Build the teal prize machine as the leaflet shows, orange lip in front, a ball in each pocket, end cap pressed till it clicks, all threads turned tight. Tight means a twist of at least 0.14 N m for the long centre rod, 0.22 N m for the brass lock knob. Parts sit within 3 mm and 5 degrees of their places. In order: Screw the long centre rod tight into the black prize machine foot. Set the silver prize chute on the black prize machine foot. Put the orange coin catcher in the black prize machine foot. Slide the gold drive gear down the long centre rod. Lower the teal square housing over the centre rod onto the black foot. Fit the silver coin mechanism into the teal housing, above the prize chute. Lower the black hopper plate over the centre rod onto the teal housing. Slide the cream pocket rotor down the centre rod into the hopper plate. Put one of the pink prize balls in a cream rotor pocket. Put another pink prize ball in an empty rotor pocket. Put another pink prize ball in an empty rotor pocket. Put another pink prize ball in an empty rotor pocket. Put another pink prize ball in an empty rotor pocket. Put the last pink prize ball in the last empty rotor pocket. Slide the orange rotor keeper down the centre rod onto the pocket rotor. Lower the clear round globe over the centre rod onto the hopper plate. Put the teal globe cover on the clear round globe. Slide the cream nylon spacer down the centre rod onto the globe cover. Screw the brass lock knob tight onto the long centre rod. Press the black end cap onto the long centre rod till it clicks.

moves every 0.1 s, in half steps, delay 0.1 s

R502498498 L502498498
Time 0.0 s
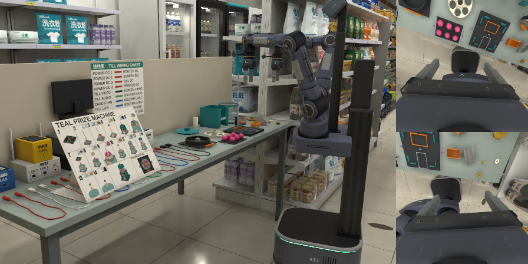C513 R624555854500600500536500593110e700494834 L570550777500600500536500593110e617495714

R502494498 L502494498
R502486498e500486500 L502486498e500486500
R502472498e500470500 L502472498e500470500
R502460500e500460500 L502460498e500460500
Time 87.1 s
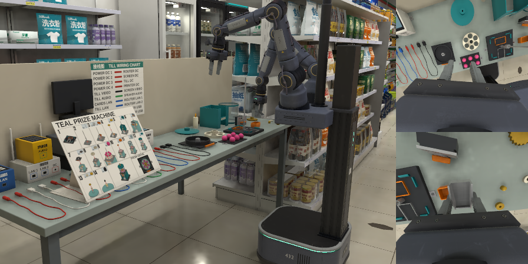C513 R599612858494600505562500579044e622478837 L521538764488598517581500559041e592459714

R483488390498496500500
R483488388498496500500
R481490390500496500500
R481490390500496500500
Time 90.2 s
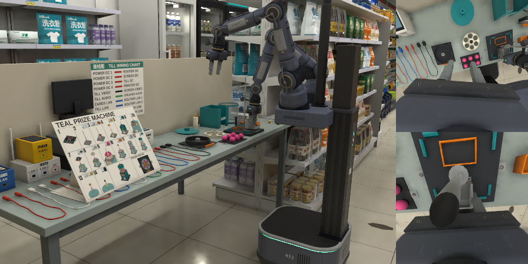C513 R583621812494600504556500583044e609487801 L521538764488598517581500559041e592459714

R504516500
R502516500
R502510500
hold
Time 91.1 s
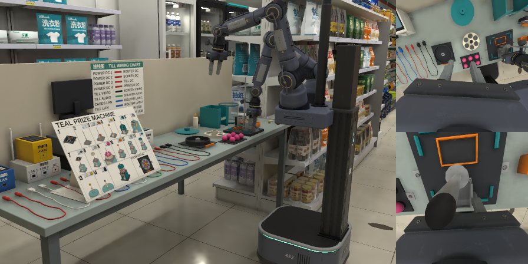C513 R583624812494600504556500583058e607490802 L521538764488598517581500559041e592459714

hold
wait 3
R504476498
R506450498500500500464
R506436498502494502500
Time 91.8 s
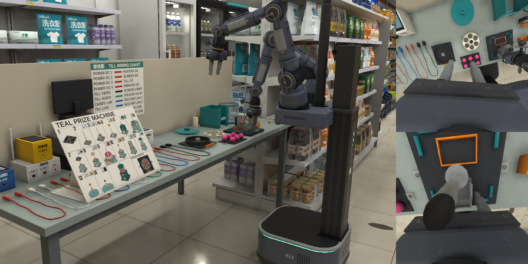C513 R583621811494600504556500583058e610486801 L521538764488598517581500559041e592459714

R506434500502486504500
R506444518504472508500
R508456540506456510500
R510472562506446514500
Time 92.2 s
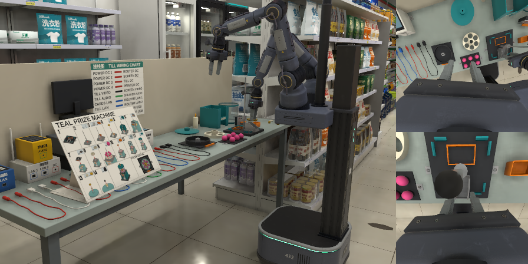C513 R584608814489599505542500591024e619476805 L521538764488598517581500559041e592459714

R512484574504442516500
R514490578502440516500
R514492578500438518500
R512494574498440518500
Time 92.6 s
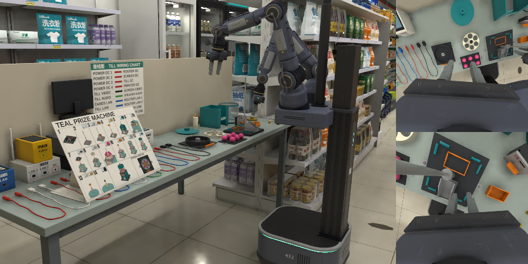C513 R586605829476597499499500600022e626474834 L521538764488598517581500559041e592459714

R514496568498444516500
R514498566496448514500e585536640
R514500562494452512500e591546626
R514500566492450514500e597556614
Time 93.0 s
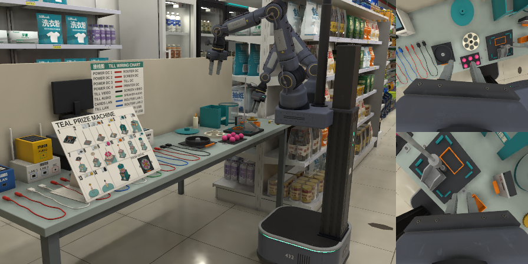C513 R588604844468594485459500591022e644480864 L521538764488598517581500559041e592459714

R516504570492444514500
R516510564490442514500
R516526550488446512500
R512538528490458508500
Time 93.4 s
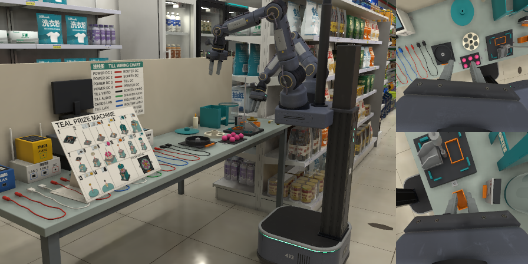C513 R591606858469589466426500567022e662497883 L522538764488598517581500559041e592459714

R506542510494474504500
R502536500498490502500
R502520498
hold
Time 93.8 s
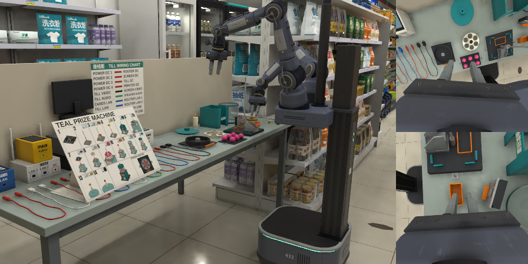C513 R592614860473586457416501554022e662506888 L522538764488598517581500559041e592459714

hold
R500500498
hold
hold
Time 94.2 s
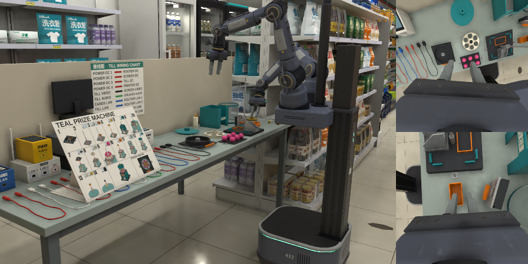C513 R592614860473586457416500554022e662506887 L522538764488598517581500559041e592459714

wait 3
R502498498
hold
R500498498
hold
hold
R502516498
R502536496502498500500
R502548498
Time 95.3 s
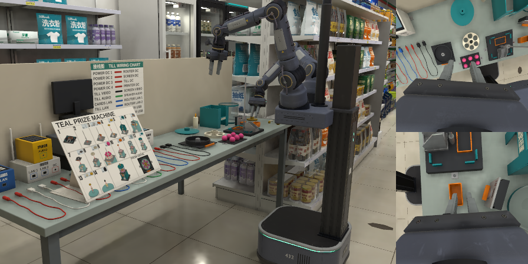C513 R592617860473586457416501554022e660509888 L522538764488598517581500559041e592459714

R500548498
R502538498
R502528500
R502514500
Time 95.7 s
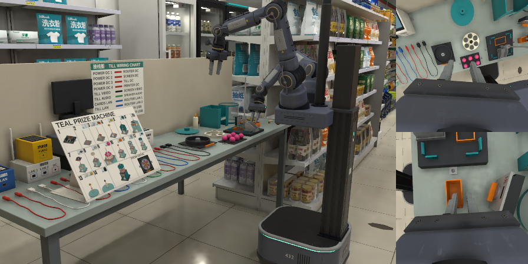C513 R592626860473587458415500553022e658516890 L522538764488598517581500559041e592459714

hold
hold
R502498498500500500478
hold
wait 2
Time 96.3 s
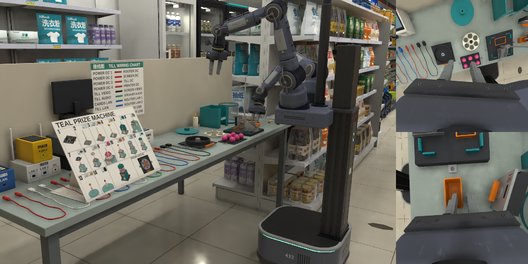C513 R592627860473587458415500553018e658516890 L522538764488598517581500559041e592459714

hold
hold
hold
hold
R500478500
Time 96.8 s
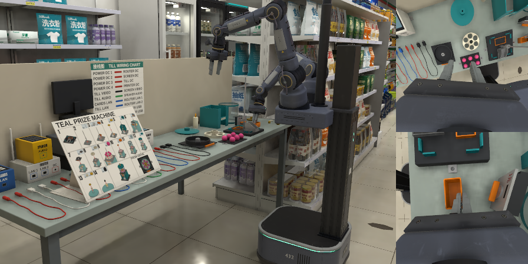C513 R592627860473587458415500553002e658516890 L522538764488598517581500559041e592459714

R500456498
R494440494
R482436490500502502500
R460442476
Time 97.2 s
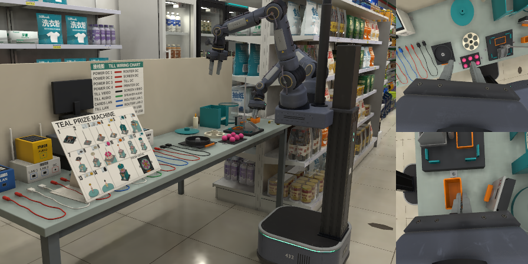C513 R590616859473587458416500554002e659508888 L522538764488598517581500559041e592459714

R436446462
R424452456
R418454452500502500500
R418460452
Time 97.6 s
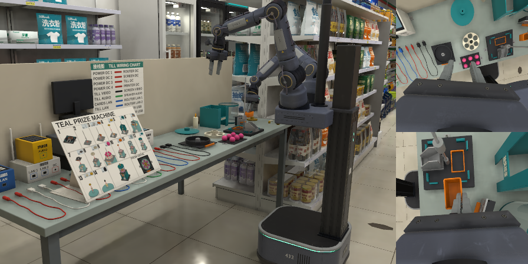C513 R575606850473587458416500555002e649502882 L521538764488598517581500559041e592459714

R418464450
R422470450
R426478448500502502500
R448502452
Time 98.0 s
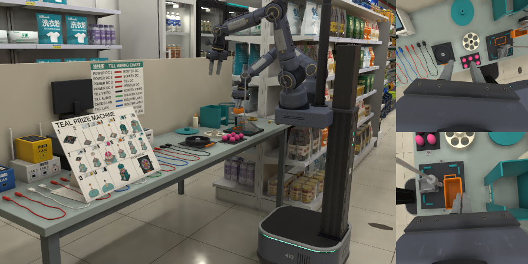C513 R558600839472587458417500555002e635501875 L521538764488598517581500559041e592459714

R474528458
R502554468500502500500
R520566476
R528560480
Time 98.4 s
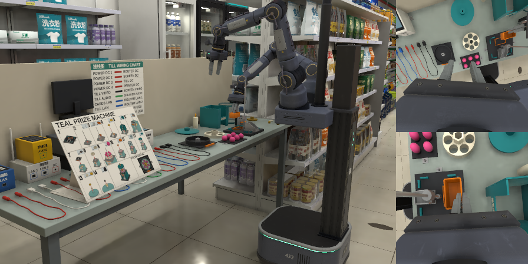C513 R556610832472587459417500556002e628506873 L521538764488598517581500559041e592459713

R528548484
R522536488
R516528490
R510516494
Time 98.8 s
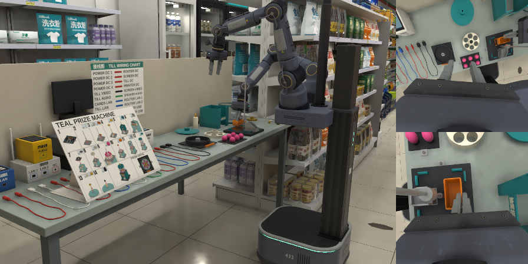C513 R560619829472587459417500556002e627511873 L522538764488598517581500559041e592459713

hold
hold
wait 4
R504504500
R504512500502500498500
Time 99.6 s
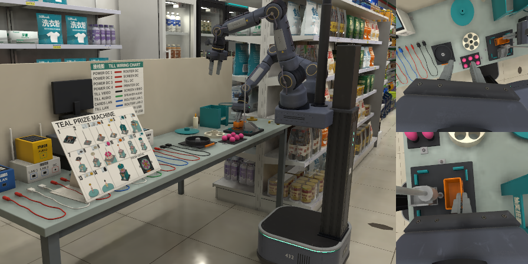C513 R561620829472587459417500556002e626511873 L521538764488598517581500559041e592459714

R502518498
R502516498
R502510500
hold
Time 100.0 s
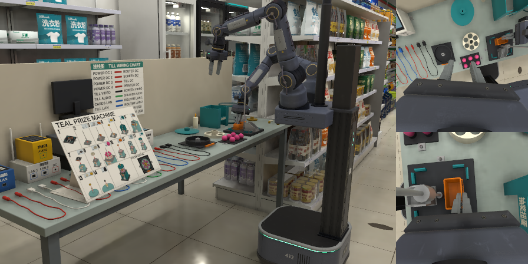C513 R561623829473587460417500556002e625513873 L521538764488598517581500559041e592459714

R502500500
hold
R502500500500500500514
hold
hold
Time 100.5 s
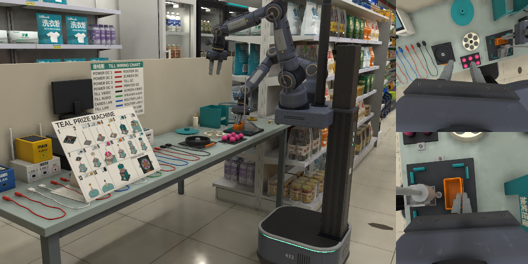C513 R561623829472587459417500556002e625514873 L521538764488598517581500559041e592459714

hold
hold
hold
hold
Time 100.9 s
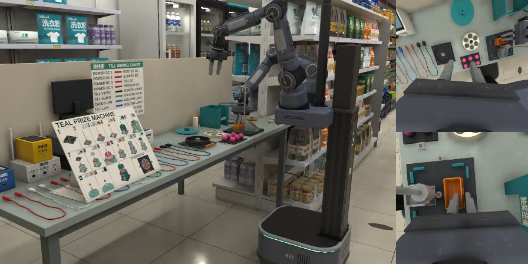C513 R561624829473587459417500556016e625514873 L521538764488598517581500559041e592459714

hold
R508478508
R514458518
R518446524
R522440528500502500532
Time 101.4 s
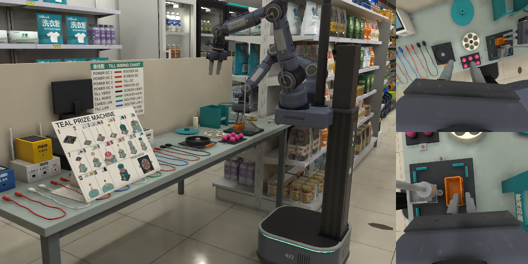C513 R563618831472587459417500556016e630508875 L521538764488598517581500559041e592459713

R522444534500512502500
R522452542498522502500
R526466560498532502500
R532480576498536502500
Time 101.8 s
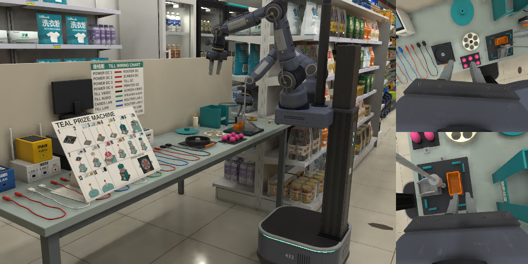C513 R567607840467587463424499565023e641499877 L522538764488598517581500559041e592459714

R534490586498538502500
R534494590498538502500
R534496588498538502500
R536498588498538502500
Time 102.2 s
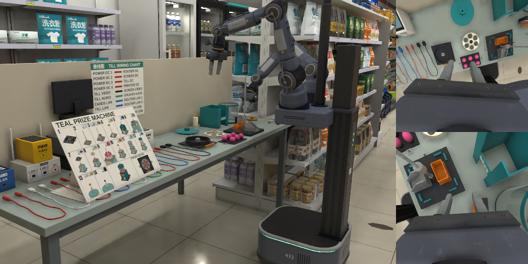C513 R574605859456586472446500584048e654496880 L522538764488598517581500559041e592459714

R536498588500538502500
R536498588500538502500
R534498588500536504500
R534500588500536504500
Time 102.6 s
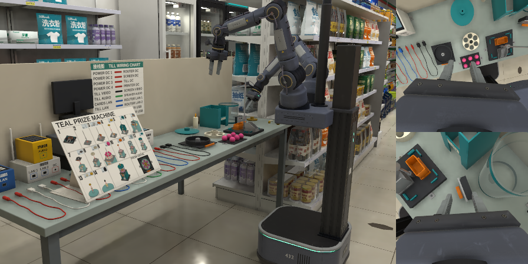C513 R581605878449585485472500596048e664496883 L522538764488598517581500559041e592459714

R536500590500538502500
R536500590500538502500
R536502590500538504500
R538504586500538504500
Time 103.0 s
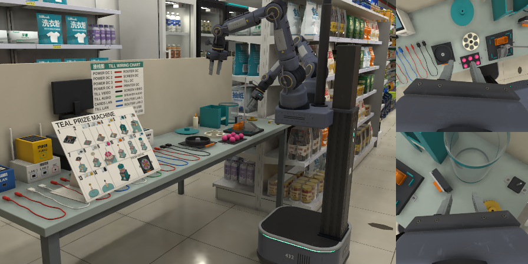C513 R589605898445583500499500600048e671497884 L522538764488598517581500559041e592459714

R538506586502538502500
R536512584502536502500
R526524562502532502500
R518536540500528502500
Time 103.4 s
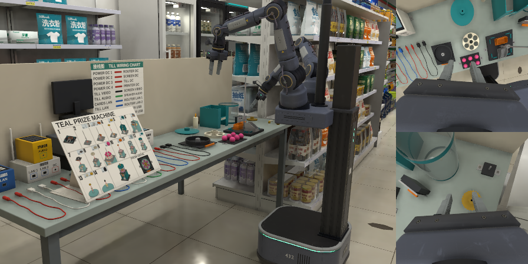C513 R596607916445582515527500596048e673499886 L522538764488598517581500559041e592459714

R508540518500516502500
R504536506502506500500
R502522498
hold
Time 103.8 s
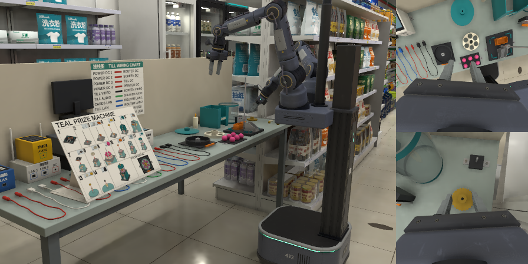C513 R598616920447582521536500593048e671505888 L522538764488598517581500559041e592459714

hold
hold
hold
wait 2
R500514498
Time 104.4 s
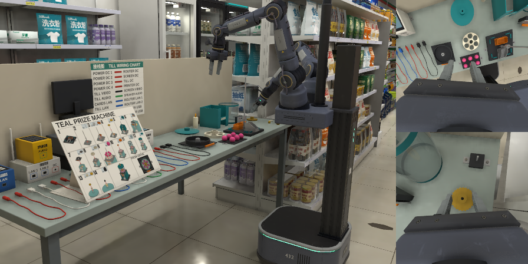C513 R597616920447582521536499593048e671505888 L522538764488598517581500559041e592459714

R498530498498502500500
R500538498
R500538498
R502532498
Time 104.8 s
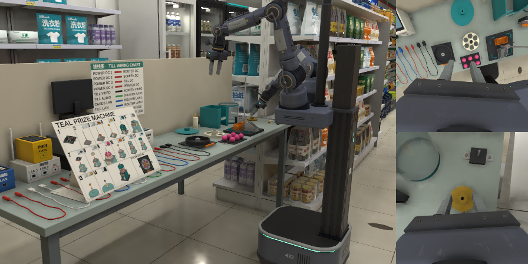C513 R597624920447582521537500593048e670511890 L522538764488598517581500559041e592459714

R500522498
R500512498
hold
hold
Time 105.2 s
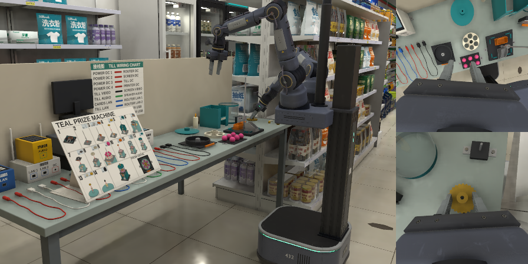C513 R597627920447582521537500593048e670514891 L522538764488598517581500559041e592459714

R502496498500500500460
R502498498500500500460
R502498498500500500460
R502498500500500500460
hold
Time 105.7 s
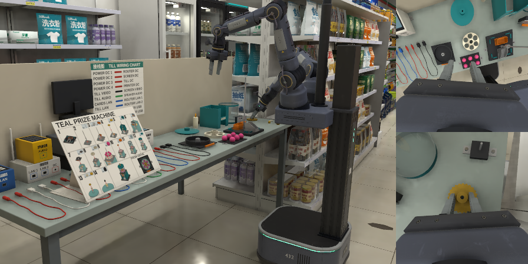C513 R597627920447582521537500593026e670514891 L522538764488598517581500559041e592459714

R500498498
R500498498
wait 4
R500474498
R500448498500498502500
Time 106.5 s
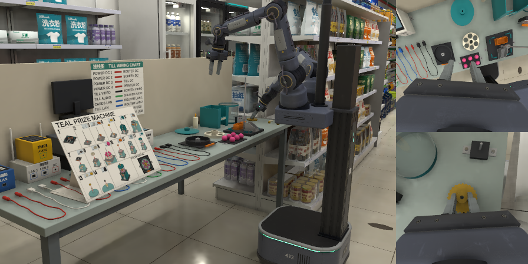C513 R597627920447582521537501593026e670513891 L522538764488598517581500559041e592459714

R500420496502490502500
R500408490502482500500
R494400472500478500500
R486404450500476500500
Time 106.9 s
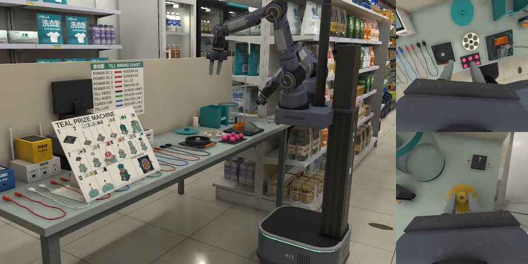C513 R597610919445582517529500596026e675500886 L522538764488598517581500559041e592459714

R482410434500476500500
R478416422500476500500e502436458
R476418416500474500500e500440456
R476424416500474500500e504448458
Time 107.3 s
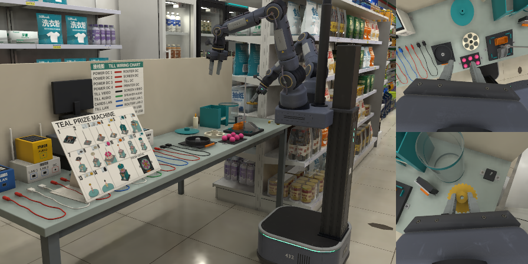C513 R593591904443582507511500599026e676485876 L522538764488598517581500559041e592459714

R476424412500474502500e504452458
R476424408500476502500e504454456
R478428410500476500500e504460458
R476428408498474500500e504464458
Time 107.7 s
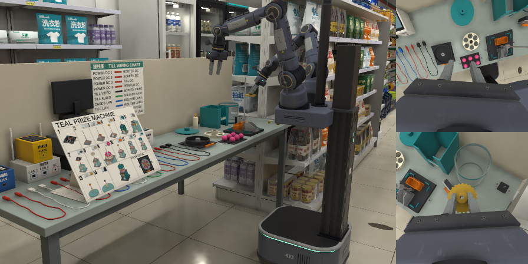C513 R588575885443582496492500600026e678475867 L522538764488598517581500559041e592459714

R476430410498474500500
R476428408500474502500
R478430410500476502500
R478430408500476500500
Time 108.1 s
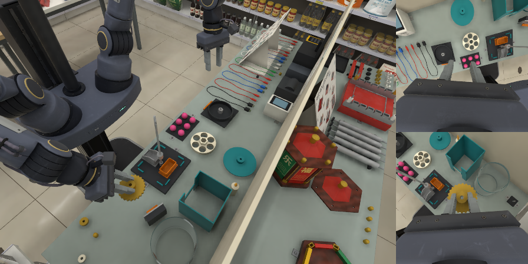C553 R464647317555582516528500404026e368554323 L523625419512598483420500440041e452545469

R522432592500476500500
R522430592500474498500
R520432590500474498500
R520432590500476500500
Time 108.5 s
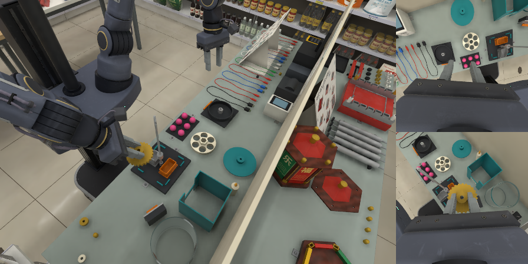C553 R469632337552582526545499411026e368551329 L523625419512598483420500440041e452545469

R520434594502476500500
R520438590502476500500
R518450582500478498500
R515470566500484498500
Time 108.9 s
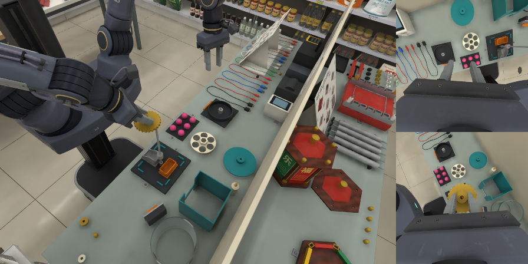C553 R473619357546582535561500421026e372550331 L523625420512598483420500440041e452545469

R507504540502488500500
R502530518502492500500
R498542504500496498500
R496536500
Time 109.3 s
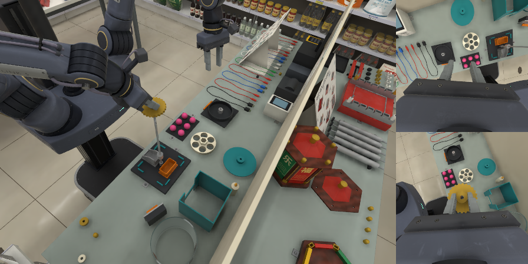C553 R475621364543582539567500426026e376551329 L523625419512598483420500440041e452545469

R496520500500500500500
hold
hold
hold
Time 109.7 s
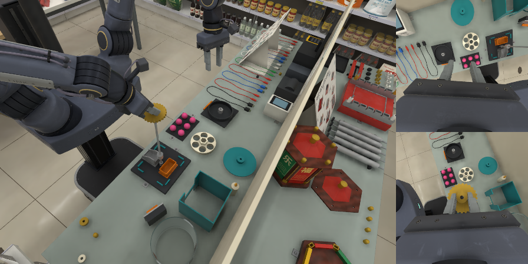C553 R475625364543582539567500426026e377552328 L523625420512598483420500440041e452545469

hold
R498498500
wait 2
R498502500
R498508500498500502500
R498514500
R498516500
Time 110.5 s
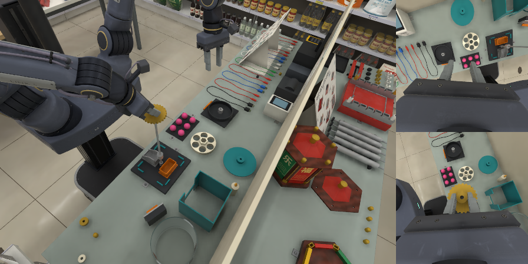C553 R475627364542582538567500426026e378552327 L523625420512598483420500440041e452545469

R496516500
R496514500
R498508500
R498502502
